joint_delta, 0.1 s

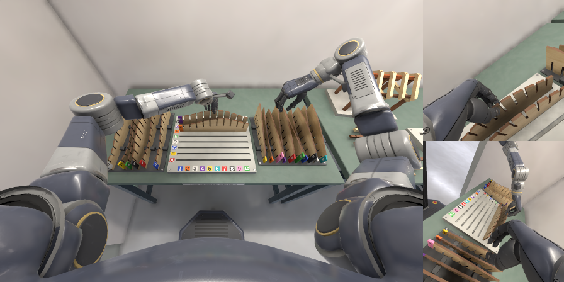R joints 46 76 -58 53 97 -103 -82, 544 -311 235, 0 0 -100, 0 100 0, 16, tips 15 32 124, 24 62 125, 6 63 125, -9 40 66, -22 39 59. L joints 14 80 -95 70 51 -55 65, 623 -16 142, 1 -12 -99, -99 11 -2, 1, tips 15 -39 125, 22 -56 126, 4 -55 126, -13 -52 121, -28 -51 109. Torso joints 672. Base. Head 0 57. Camera 105 -1 664, 54 0 -84, 0 -100 0

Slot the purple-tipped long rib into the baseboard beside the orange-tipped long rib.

R500500500500500500500501t500499499i500500500m500500500r500500501l500500501 L505497501500505506489499t498478491i498515494m500502499r501504498l500500500 B500500500
